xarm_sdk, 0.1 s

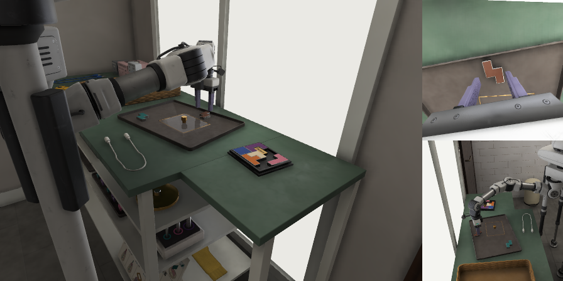R 879 -151 49, -1 0 -100, -38 -92 1, 55. Base. Camera -143 -457 403, 87 23 -43, 27 -96 3
arm.set_servo_cartesian([879.2, -151.0, 49.3, 179.7, 0.5, -22.3])
arm.set_gripper_position(428)
base.move(0.0, 0.0, 0.0)

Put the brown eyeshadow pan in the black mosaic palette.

arm.set_servo_cartesian([880.9, -149.7, 37.3, 179.7, 0.2, -22.2])
